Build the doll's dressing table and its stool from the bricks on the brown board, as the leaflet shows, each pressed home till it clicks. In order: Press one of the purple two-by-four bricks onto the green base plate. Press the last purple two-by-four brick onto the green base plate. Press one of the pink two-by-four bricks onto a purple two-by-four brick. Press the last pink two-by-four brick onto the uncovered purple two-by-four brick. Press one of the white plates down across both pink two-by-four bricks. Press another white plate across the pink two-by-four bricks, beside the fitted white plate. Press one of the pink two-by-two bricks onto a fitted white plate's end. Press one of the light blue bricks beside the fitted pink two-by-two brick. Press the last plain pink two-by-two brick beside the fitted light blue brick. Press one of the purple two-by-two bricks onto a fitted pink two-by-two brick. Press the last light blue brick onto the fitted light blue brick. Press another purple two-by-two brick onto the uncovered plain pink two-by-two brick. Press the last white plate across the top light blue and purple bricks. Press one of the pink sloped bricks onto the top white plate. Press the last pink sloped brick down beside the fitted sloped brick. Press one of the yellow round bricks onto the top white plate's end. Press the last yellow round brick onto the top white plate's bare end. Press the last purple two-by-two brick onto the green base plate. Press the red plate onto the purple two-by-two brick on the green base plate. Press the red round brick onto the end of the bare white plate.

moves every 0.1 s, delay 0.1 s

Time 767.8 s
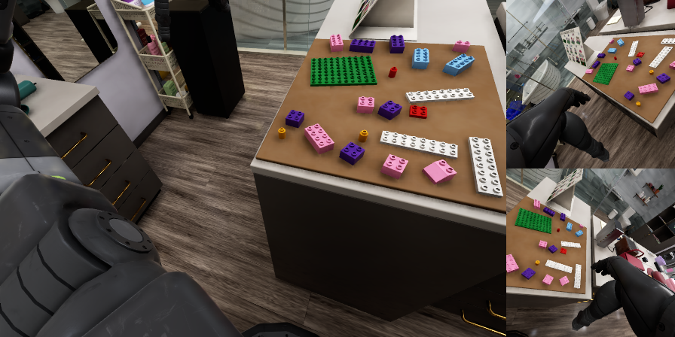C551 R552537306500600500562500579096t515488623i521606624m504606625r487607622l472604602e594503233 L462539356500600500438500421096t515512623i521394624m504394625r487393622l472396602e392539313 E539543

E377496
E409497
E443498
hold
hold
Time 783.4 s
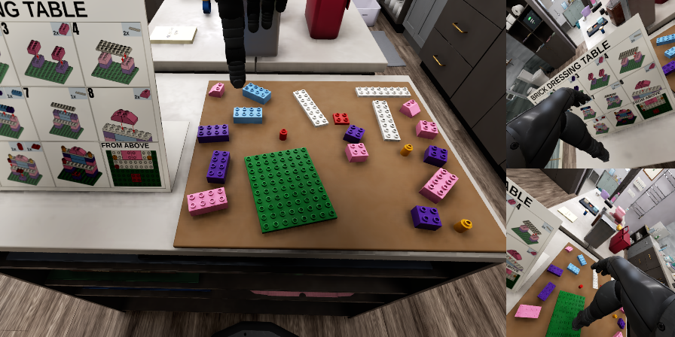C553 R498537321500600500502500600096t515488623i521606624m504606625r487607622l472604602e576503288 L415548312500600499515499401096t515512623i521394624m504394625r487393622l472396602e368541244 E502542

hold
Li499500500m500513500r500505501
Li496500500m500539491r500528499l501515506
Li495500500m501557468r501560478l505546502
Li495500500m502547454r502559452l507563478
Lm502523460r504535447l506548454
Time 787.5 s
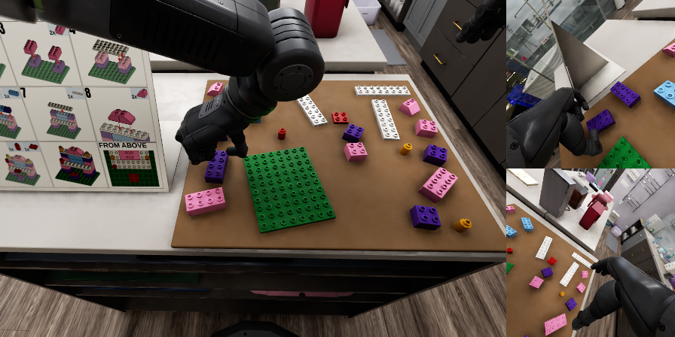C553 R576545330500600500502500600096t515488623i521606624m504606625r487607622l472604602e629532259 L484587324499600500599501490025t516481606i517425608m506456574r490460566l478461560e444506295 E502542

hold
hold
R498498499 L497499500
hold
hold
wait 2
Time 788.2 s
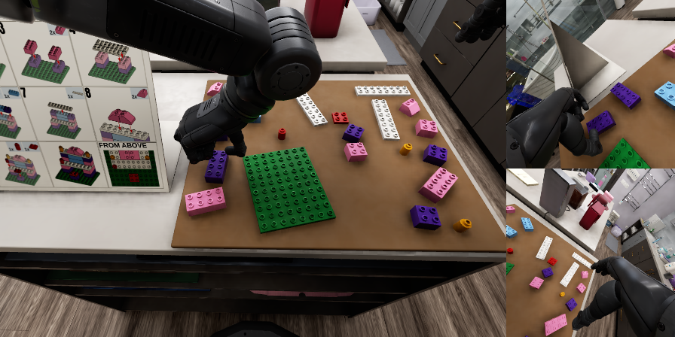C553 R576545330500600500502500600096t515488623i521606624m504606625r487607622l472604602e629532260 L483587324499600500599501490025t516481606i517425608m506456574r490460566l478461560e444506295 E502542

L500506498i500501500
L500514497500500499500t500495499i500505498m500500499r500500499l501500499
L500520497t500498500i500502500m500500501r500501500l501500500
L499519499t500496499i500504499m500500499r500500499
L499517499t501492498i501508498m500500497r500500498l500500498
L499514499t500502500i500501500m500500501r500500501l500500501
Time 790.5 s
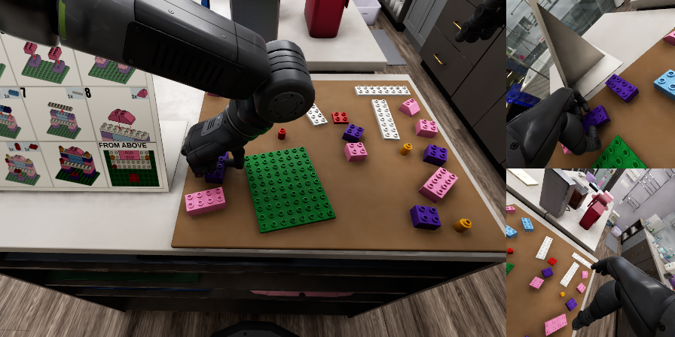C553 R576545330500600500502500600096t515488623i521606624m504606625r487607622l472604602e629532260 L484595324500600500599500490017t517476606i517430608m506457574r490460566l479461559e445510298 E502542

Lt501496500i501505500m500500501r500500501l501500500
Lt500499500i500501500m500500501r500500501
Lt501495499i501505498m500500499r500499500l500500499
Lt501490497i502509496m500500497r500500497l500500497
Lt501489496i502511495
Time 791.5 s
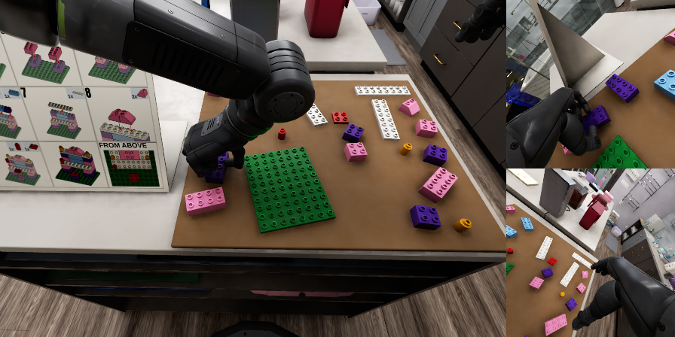C553 R576545330500600500502500600096t515488623i521606624m504606625r487607622l472604602e629532260 L484595324500600500599500490015t517475607i518433608m506457568r490460561l479460554e445510298 E502542

L501489498500501500500m500500497r500499497l500500498
L505479496500504500500
L517475491501515500500m500500497l500499498
R499498498 L529480485500526500500m500499498r499499498e515485489
R499498498 L538489481500533500500
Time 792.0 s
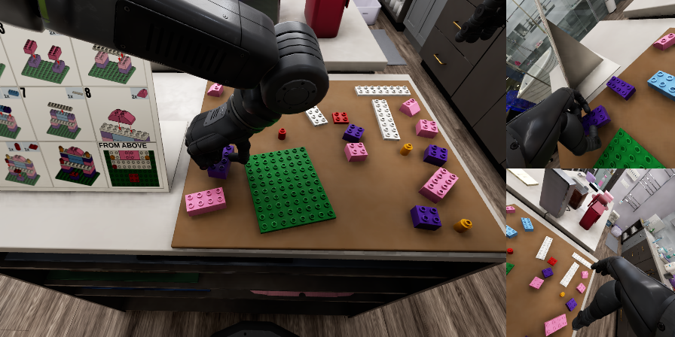C553 R576545330500600500502500600096t515488623i521606624m504606625r487607622l472604602e629532259 L488589322500600500598500478015t517475607i518433608m506456564r491459557l479459552e445507296 E502542

L540496480500534500500
L540500480500535500500m500499499r500498499l500499500
L539502480500535500500e514511507
L539502481500535500500e509524516
L540502481500535499500e506534522
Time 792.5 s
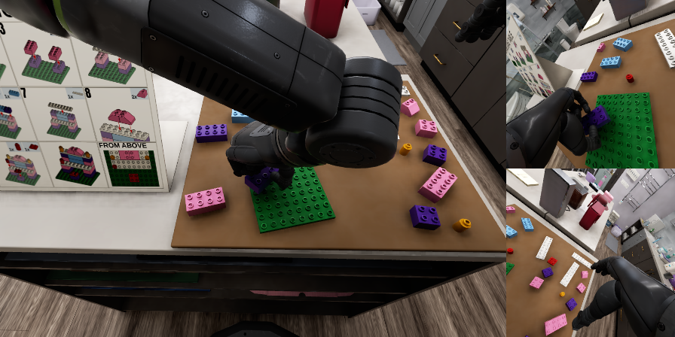C553 R576545330500600500502500600096t515488623i521606624m504606625r487607622l472604602e629532260 L507588313499600500570500429016t517475607i518433608m506455563r490457556l478458551e454505294 E502542

L538503481500534499500e508535520
L535503482500531499500e510534517
L526506486500523500500e508530514
L518508491500516500500e508522509
L508506495500508500500
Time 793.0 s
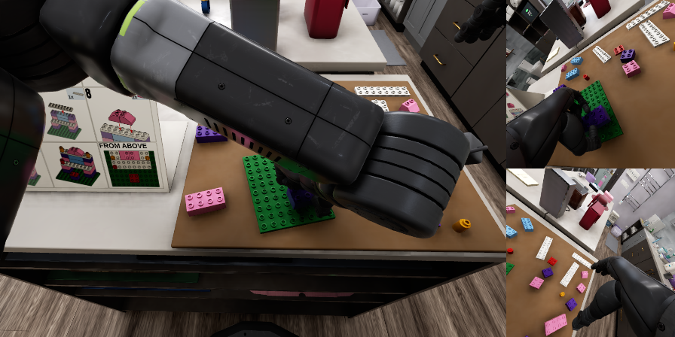C553 R576545330500600500502500600096t515488623i521606624m504606625r487607622l472604602e629531260 L524590306499600500528500404016t517475607i518433608m506455562r490457556l478458551e457521303 E502542

hold
hold
hold
hold
L498502500500501497500e495507504
L497504501499501496500e491512506
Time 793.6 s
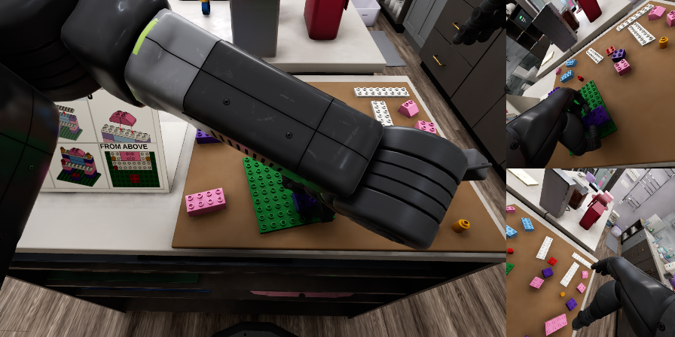C553 R576546331500600500502500600096t515488623i521606624m504606625r487607622l472604602e629532260 L525592305500600500523500403016t517475607i518433608m506455562r490457556l478458551e458524304 E502542

L497505500e493516507
L498504500t501485493i502514493m500500501e498513505
L499506499t502477489i504520489r500500501e501512504
L499508499t502475487i504523486e501509503
L499510499e503508502
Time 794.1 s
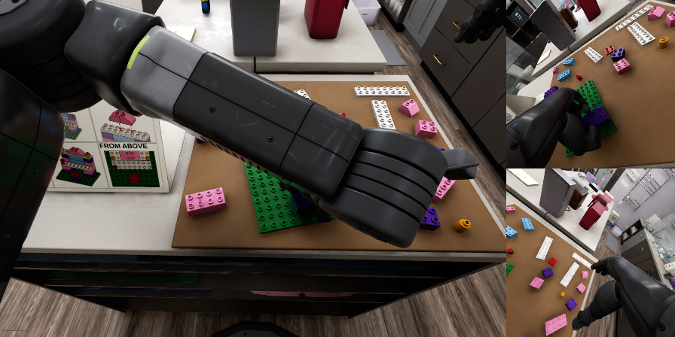C553 R576545330500600500502500600096t515488623i521606624m504606625r487607622l472604602e629532260 L525593306503600499522499403016t517475607i517433608m506455563r490457556l478458551e456529306 E502542

L499513499t503475488r500500499e503507502
L499515499m500500499e503511503
L499518499499501500500e503516504
Le502515504
L499515500
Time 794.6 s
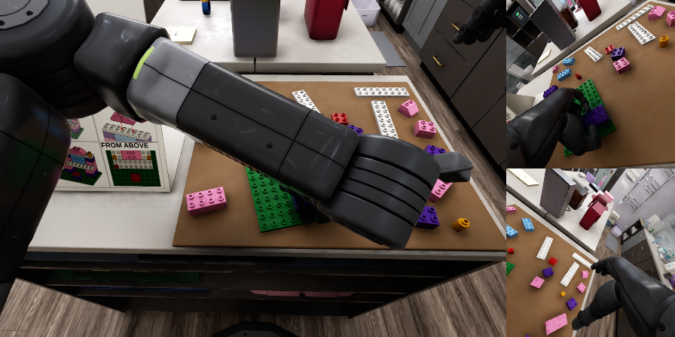C553 R576545331500600500502500600096t515488623i521606624m504606625r487607622l472604602e629532261 L525595306504600500523499403016t517474606i520432607m506455563r490457556l478458551e456532308 E502542

hold
hold
hold
L499503500500500500500t501487495i501513495
L499500500t499500500i500501500
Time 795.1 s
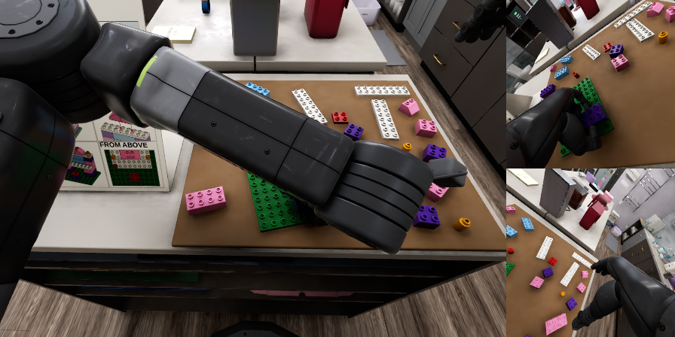C553 R576545331500600500502500600096t515488623i521606624m504606625r487607622l472604602e629532260 L525596306504600499522498402016t518475606i520432607m506455562r490457556l478458551e456533308 E502542

L499499500t500501500i500499500
L499499500500500500500t499502500i500498500
Lt499503500i500498500
Li500498500
L499498499
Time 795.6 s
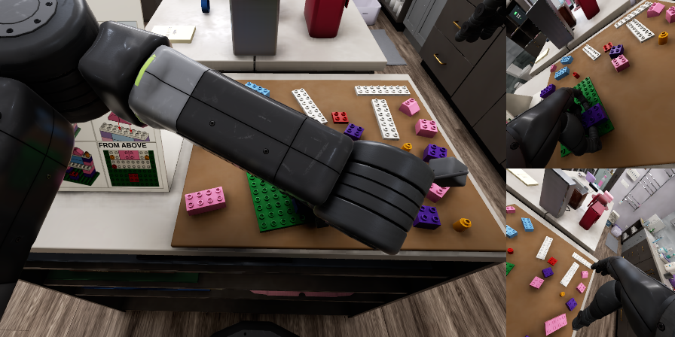C553 R576545330500600500502500600096t515488623i521606624m504606625r487607622l472604602e629532260 L525596306504600499522498403020t517477606i520431607m506455562r490457556l478458551e456533307 E502542

L499497499i499499500m500501503r500502502l500501502
L500494499501502502500i498499500m500502507r500501504l501502503
L501491500501503504500i498499501m500502508r500503505l501502506
L501492499i498499501m500501507r500501506
L500495499m500500505
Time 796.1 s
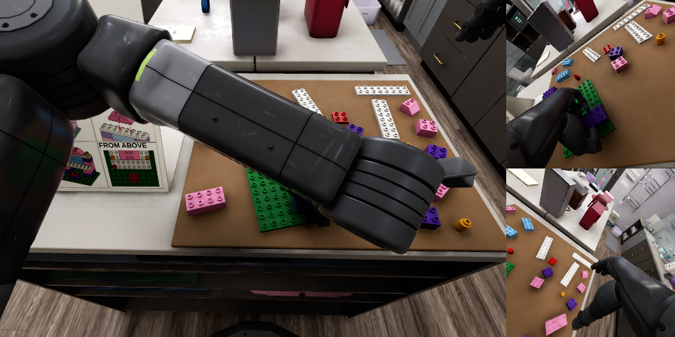C553 R576545330500600500502500600096t515488623i521606624m504606625r487607622l472604602e629532260 L525594306501600500520500402020t517478606i518429607m506457570r490459560l479460555e456532307 E502542

Lr500499503l500500502
Lm500499502r500500502l500500502
Lt500495500i500505500r500500503
L499500499
Li500505500
Lt500502500
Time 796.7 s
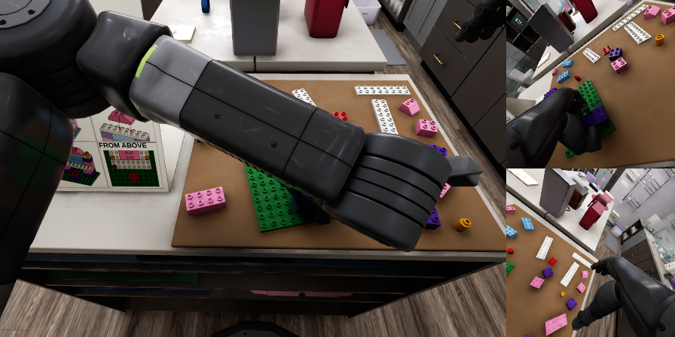C553 R576545330500600500502500600096t515488623i521606624m504606625r487607622l472604602e629532260 L525593306501600500520500402016t517475606i517432608m506456574r490459566l479460559e457531307 E502542

Lt501498499i501504498m500500499r500500499
Lt500495498i501507497m500500497r500500497l500500498
Lt500498499i500503498
Lt500496499i501505499m500500497r500500497l500500497
Lt500496499i501506498m500500497r500500497
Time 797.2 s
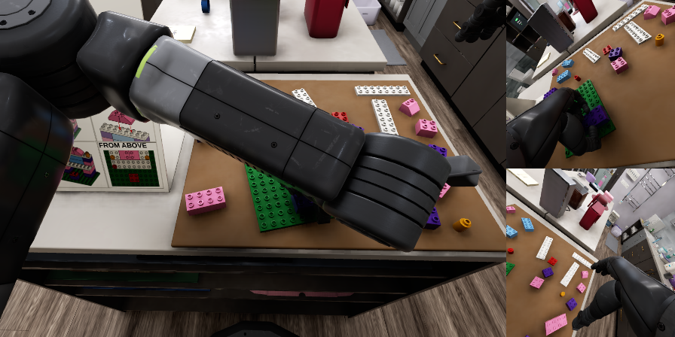C553 R576545330500600500502500600096t515488623i521606624m504606625r487607622l472604602e629532260 L525594306501600500520500402016t517475606i517433608m506456571r490459564l478460557e457531307 E502542

Lt500495499i501507498m500500497l501499498
hold
Lt500494498i501508497m500500498r499499498l500499498
hold
L499499500t501493497i502509496m500500498r500499498l500500498
L498499500501500499500
Lt501491497i502510496m500499498r500499498l500500498
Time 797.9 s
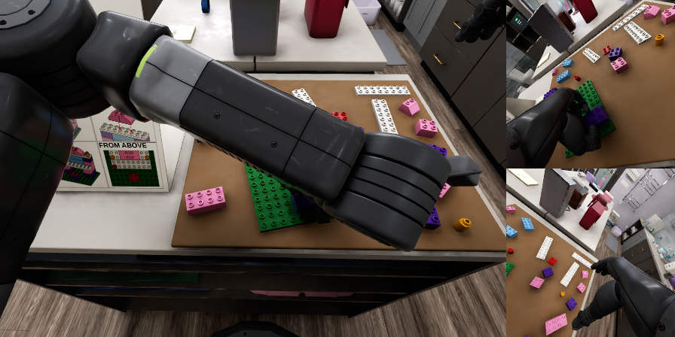C553 R576545330500600500502500600096t515488623i521606624m504606625r487607622l472604602e629532260 L525593306501600500520500402015t517475607i517433608m506456567r490458559l478459553e457531307 E502542

hold
Li501511495m500499498r500499498l500499499
L499501500m500500498r500499498l500499499
L499502500t500489495i502512494
L499505500t501488495i503513494m500500501r499500500l501500501
L499508500t501487495i503514494m500500502r500501502l501501502
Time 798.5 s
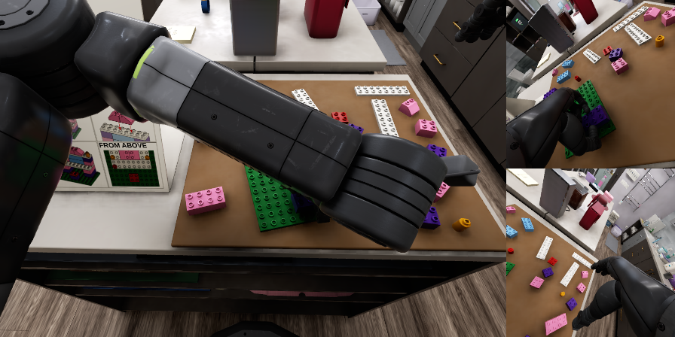C553 R576545330500600500502500600096t515488623i521606624m504606625r487607622l472604602e629532260 L525594306502600501520500402016t517475606i517433608m506455563r490457556l478458551e456531307 E502542

L499511500i502514493
L499513500t500486495i502515493m500501501
L499515500t501485495
L499516500
Lt501484494i503516493
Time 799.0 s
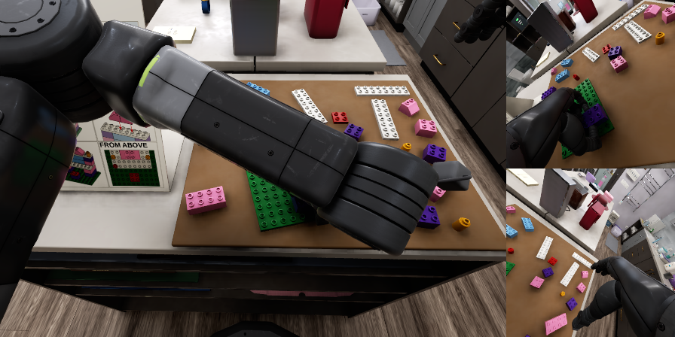C553 R576545331500600500502500600096t515488623i521606624m504606625r487607622l472604602e629532260 L525596306502600501520501402016t518475606i518433607m506456566r490458559l479459553e457533308 E502542

hold
L499508500t501483494i502518493
L499508500
Lt501482494i502519492r500500499
L498506500t501491497i502510496
L498503500500500500500t501500500i501501500r500500501
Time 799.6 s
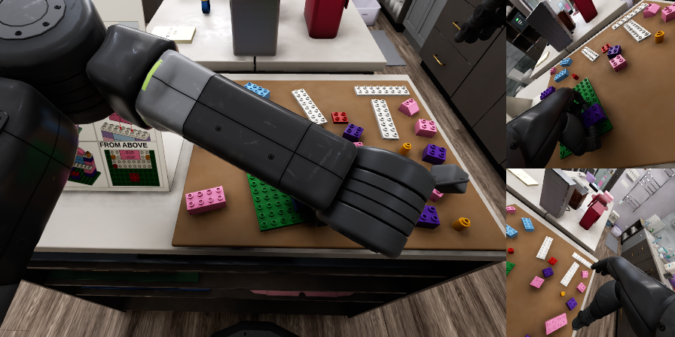C553 R576545331500600500502500600096t515488623i521606624m504606625r487607622l472604602e629532260 L525597306502600501520501402016t517475606i517432607m506456565r490458558l479459553e457533308 E502542

L498501500t500501500i501499500r500500501
L498500500t500502500i501498500
Lt500503500i500498500
L499499499i500498500
L499492499t500502500
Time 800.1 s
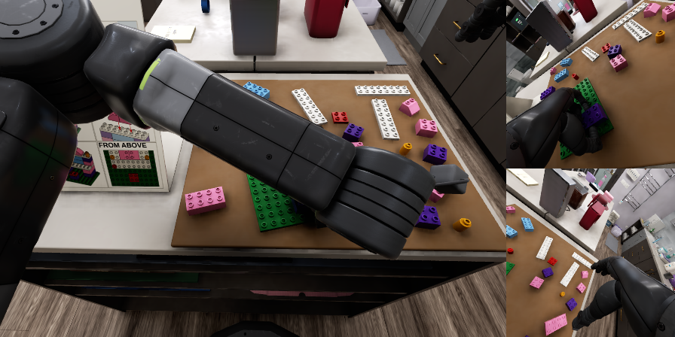C553 R576545330500600500502500600096t515488623i521606624m504606625r487607622l472604602e629532260 L525597306502600501520501402019t518478606i518431607m506456565r490458559l479459553e456533307 E502542

L499480499
L499476499t499496501i499504501m500500509r500502507l500502506
L499484499500499500500
L499494499i499505500l500501505
L499499500500498501500t500497500i500505500
